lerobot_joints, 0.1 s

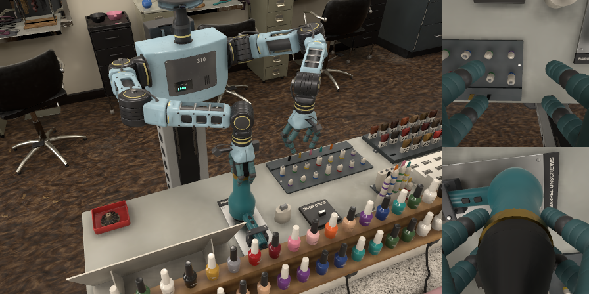R joints 95 11 -96 74 -84 87 73, 515 -7 190, 0 0 -100, -98 19 0, 44, tips 18 -30 130, 19 30 131, -19 30 131, -19 -30 130. L joints 113 42 -111 91 -74 84 -51, 516 208 236, 0 0 -100, -10 -100 0, 52, tips 19 34 131, 19 -34 131, -19 -34 131, -19 34 131. Torso joints 696. Base. Camera 1233 -399 929, -72 33 -61, 44 90 -4
{"right_j1.pos": 95.1, "right_j2.pos": 11.3, "right_j3.pos": -95.8, "right_j4.pos": 73.5, "right_j5.pos": -83.9, "right_j6.pos": 86.8, "right_j7.pos": 72.9, "right_grip.pos": 39, "right_thumb_x.pos": 18.5, "right_thumb_y.pos": -30.0, "right_thumb_z.pos": 130.1, "right_index_x.pos": 18.6, "right_index_y.pos": 29.9, "right_index_z.pos": 130.6, "right_middle_x.pos": -18.6, "right_middle_y.pos": 30.5, "right_middle_z.pos": 130.5, "right_ring_x.pos": -18.6, "right_ring_y.pos": -29.6, "right_ring_z.pos": 130.4, "left_j1.pos": 112.8, "left_j2.pos": 42.3, "left_j3.pos": -111.5, "left_j4.pos": 91.1, "left_j5.pos": -73.7, "left_j6.pos": 84.3, "left_j7.pos": -50.7, "left_grip.pos": 46, "left_thumb_x.pos": 19.1, "left_thumb_y.pos": 33.7, "left_thumb_z.pos": 130.6, "left_index_x.pos": 18.6, "left_index_y.pos": -34.1, "left_index_z.pos": 131.0, "left_middle_x.pos": -18.6, "left_middle_y.pos": -34.2, "left_middle_z.pos": 130.7, "left_ring_x.pos": -18.6, "left_ring_y.pos": 34.0, "left_ring_z.pos": 131.1, "t1.pos": 696.4, "forward.pos": 0.0, "left.pos": 0.0, "turn_left.pos": 0.0}

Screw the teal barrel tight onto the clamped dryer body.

{"right_j1.pos": 98.2, "right_j2.pos": 11.2, "right_j3.pos": -95.4, "right_j4.pos": 73.1, "right_j5.pos": -81.3, "right_j6.pos": 88.6, "right_j7.pos": 73.1, "right_grip.pos": 60, "right_thumb_x.pos": 18.5, "right_thumb_y.pos": -41.4, "right_thumb_z.pos": 130.2, "right_index_x.pos": 18.6, "right_index_y.pos": 42.2, "right_index_z.pos": 130.6, "right_middle_x.pos": -18.6, "right_middle_y.pos": 40.5, "right_middle_z.pos": 130.6, "right_ring_x.pos": -18.6, "right_ring_y.pos": -41.9, "right_ring_z.pos": 130.4, "left_j1.pos": 112.9, "left_j2.pos": 42.3, "left_j3.pos": -111.4, "left_j4.pos": 91.1, "left_j5.pos": -73.6, "left_j6.pos": 84.4, "left_j7.pos": -50.7, "left_grip.pos": 46, "left_thumb_x.pos": 19.1, "left_thumb_y.pos": 33.6, "left_thumb_z.pos": 130.6, "left_index_x.pos": 18.6, "left_index_y.pos": -34.7, "left_index_z.pos": 131.0, "left_middle_x.pos": -18.6, "left_middle_y.pos": -34.2, "left_middle_z.pos": 130.7, "left_ring_x.pos": -18.6, "left_ring_y.pos": 34.0, "left_ring_z.pos": 131.2, "t1.pos": 695.2, "forward.pos": 0.0, "left.pos": -0.2, "turn_left.pos": 0.0}
